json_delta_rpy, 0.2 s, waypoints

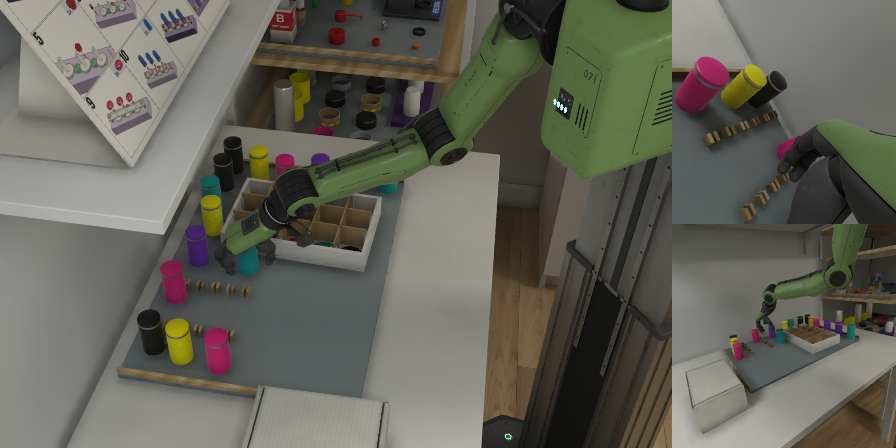R 488 -401 125, -13 -25 -96, 96 -26 -6, 58, tips 15 10 125, 23 83 126, 6 84 125, -10 40 66. Base. Camera 876 757 1293, -33 -67 -66, -90 44 0

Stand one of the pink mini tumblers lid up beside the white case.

{"arm": {"position": {"x": 82.7, "y": 81.0, "z": 3.7}, "rotation": {"roll": 0.6, "pitch": -2.0, "yaw": 13.3}, "grip": 0.60, "thumb": {"thumb_x": 0.1, "thumb_y": 0.0, "thumb_z": 0.0}, "index": {"index_x": -0.3, "index_y": 0.4, "index_z": -0.1}, "middle": {"middle_x": -0.7, "middle_y": 0.0, "middle_z": 0.8}, "ring": {"ring_x": -0.2, "ring_y": -0.4, "ring_z": 0.7}}}
